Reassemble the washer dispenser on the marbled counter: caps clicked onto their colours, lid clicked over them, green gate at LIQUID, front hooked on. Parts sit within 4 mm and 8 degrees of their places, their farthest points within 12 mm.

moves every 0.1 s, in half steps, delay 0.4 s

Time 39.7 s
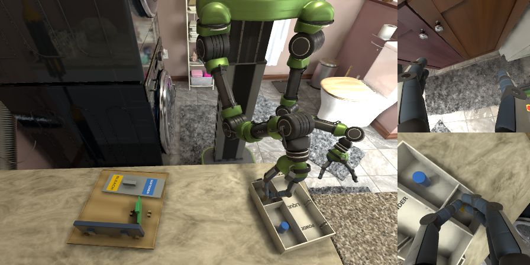C545 R559646327455585473421476557000t500490645i512504647m488507647e543651412 L679716386508579439410532529126t500575645i512426647m488426647e631678477

R498542500t500506497m500492498
Rt500499500i500499499m500496501
Rt500499501i500499500
hold
hold
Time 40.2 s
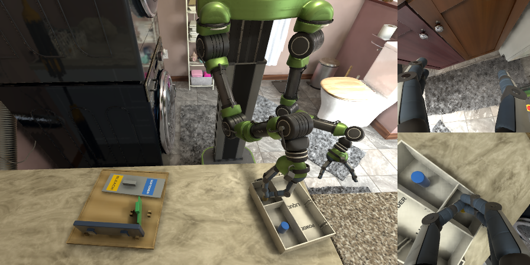C545 R558647328454585473421476557000t500495644i512502646m488507644e543651412 L679716386508579439410532529126t500575645i512426647m488426647e631678477

R500520500
R500502502
R500490502
R498478502i500499499
R493458504498500498500t500492501i500508501m500505501
R481442506496498499500t500478502i500524502m500521502
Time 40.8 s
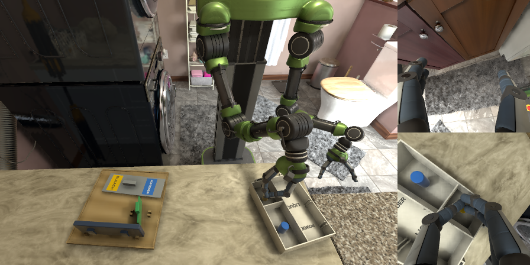C545 R558647327454585473421476557000t500493645i512503646m488507644e543651412 L679716386508579439410532529126t500575645i512426647m488426647e631678477

R447444511494494501500t500470501i500528501m500526501
R411458515493488504500t500475500i500526500m500527500
R385476518491484504500t500486499i500517499
R375486519489480504500i500510499
R374492521487480505500
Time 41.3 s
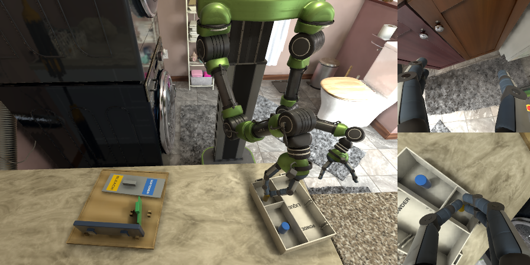C545 R558641327455585473421476556009t500485646i512511647m488511647e543649410 L679716386508579439409532529126t500575645i512426647m488426647e631678477

R374494521487478505500
R376496520487480505500
R376498520487480505500
R376500520487480505500
R374504521486478503500
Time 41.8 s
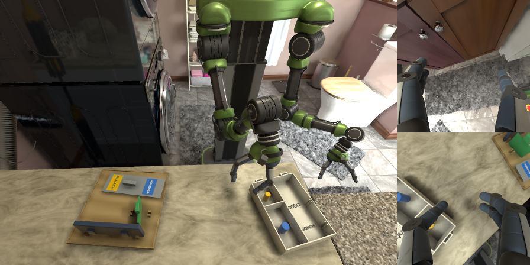C545 R535635330457581461415478548060t500461646i512538647m488538647e531654411 L679716386508579439410532529126t500575645i512426647m488426647e631678477

R374504521486478503500
R374506521486480503500
R376506520486480503500
R376508520486480503500
R376512520488480501500
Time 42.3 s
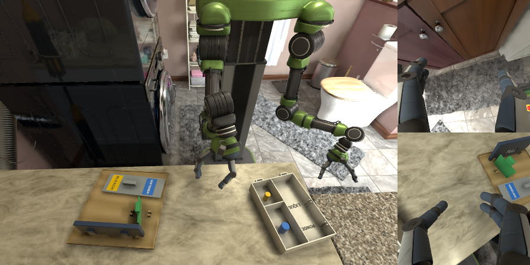C545 R507635334462575446409480536061t500461646i512538647m488538647e514661418 L679716386508579439410532529126t500575645i512426647m488426647e631678477

R376514520488480501500
R376514520486478501500
R376516520486478501500
R377518520485480499500
R381520519485480499500
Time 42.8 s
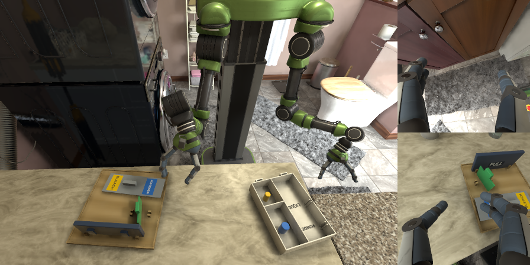C545 R480637337471569433404481522061t500461646i512538647m488538647e497664426 L679716386508579439410532529126t500575645i512426647m488426647e631678477

R395520516487482499500
R413518514490486500500
R441512511494490499500
R463508508496494501500
R482504504
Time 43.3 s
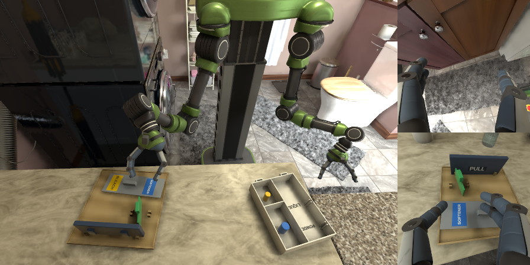C545 R452640341483561422402483508061t500461646i512538647m488538647e483664433 L678716386508579439410532529126t500575645i512426647m488426647e631678477

hold
R500498502
hold
hold
hold
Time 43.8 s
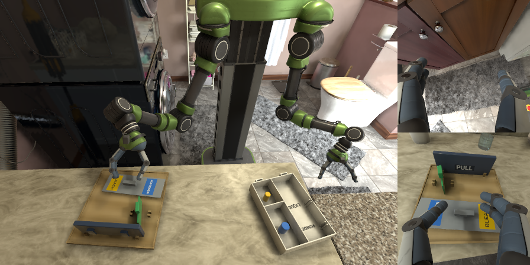C545 R439644342490557418401484501061t500461646i512538647m488538647e477662435 L678716386508579439410532529126t500575645i512426647m488426647e631678477

hold
hold
hold
R505498503
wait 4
R498506502
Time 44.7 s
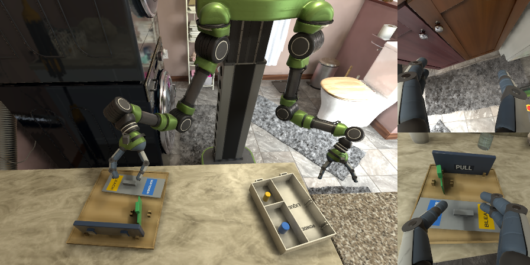C545 R439644342490557418401484501061t500461646i512538647m488538647e477662435 L678716386508579439410532529126t500575645i512426647m488426647e631678477

R498514502498500500500
R497526503
R498532502
R498534502498500498500
R500532502t500504500i500496500m500496500
R500526502t500505500i500495500m500495500
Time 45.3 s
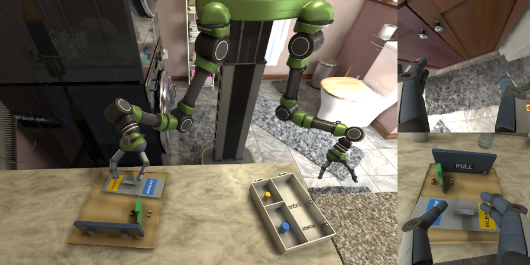C545 R439645342490557418401484501061t500461646i512538647m488538647e477662436 L678716386508579439410532529126t500575645i512426647m488426647e631678477

R500518502t500505500i500495500m500495500
R500510502t500505500i500495500m500495500
Rt500505500i500495500m500494500
Rt500505500i500495500m500494500
Rt500505500i500494500m500498500
